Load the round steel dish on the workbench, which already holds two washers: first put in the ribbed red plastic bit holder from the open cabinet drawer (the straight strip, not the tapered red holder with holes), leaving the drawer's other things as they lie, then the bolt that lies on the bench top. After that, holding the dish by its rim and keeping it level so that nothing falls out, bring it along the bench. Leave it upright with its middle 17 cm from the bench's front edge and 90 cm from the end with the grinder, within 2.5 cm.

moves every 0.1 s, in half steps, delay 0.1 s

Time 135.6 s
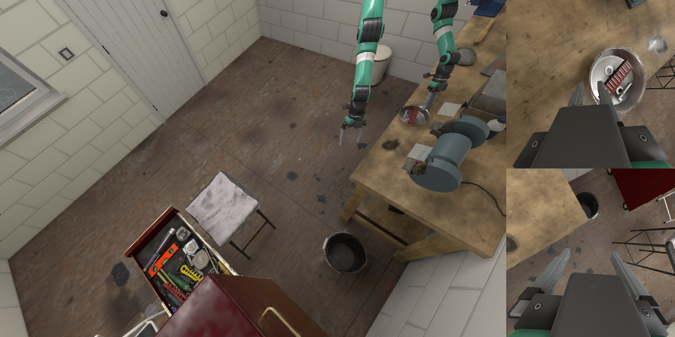C560 R570741400492594466403484479080e586645468 L688771461482587454410466471026e699686541

L496520489
L497512493
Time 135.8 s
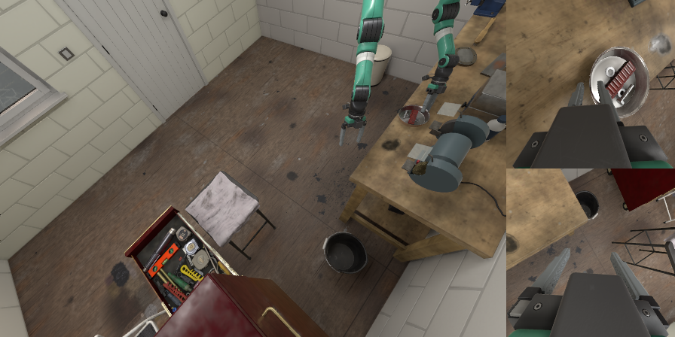C560 R570741400492594466403484479080e586645468 L687774460482587454410466471026e699685538

hold
hold
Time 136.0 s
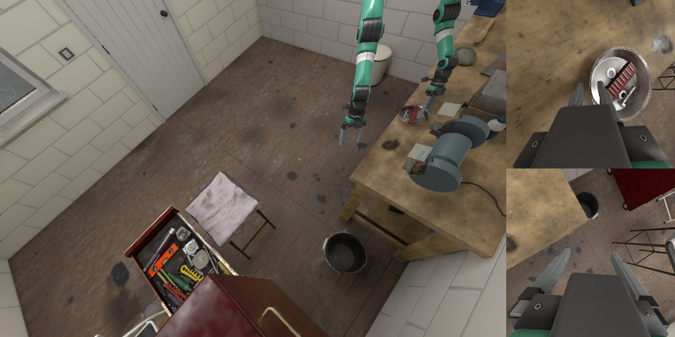C560 R570741400492594466403484479080e586645468 L687774459482587454410466471026e699685537

hold
L500500500502500500474
hold
